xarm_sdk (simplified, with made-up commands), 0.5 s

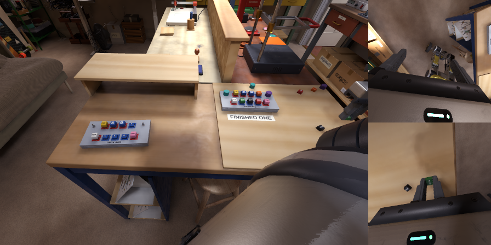R 97 -704 53, 0 0 -100, -62 -78 0, 17. L 290 340 315, 0 0 -100, 30 -96 0, 110. Base. Head -34 49. Camera 104 -44 435, 55 -37 -75, -56 -83 0
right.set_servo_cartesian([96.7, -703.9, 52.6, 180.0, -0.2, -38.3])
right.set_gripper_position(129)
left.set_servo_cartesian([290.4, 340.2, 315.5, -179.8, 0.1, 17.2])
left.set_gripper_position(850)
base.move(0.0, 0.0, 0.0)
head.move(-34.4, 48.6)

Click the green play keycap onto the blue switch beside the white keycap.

right.set_servo_cartesian([180.1, -598.1, 78.2, 180.0, 0.2, -21.4])
right.set_gripper_position(59)
left.set_servo_cartesian([290.5, 340.2, 315.2, -179.8, 0.1, 17.2])
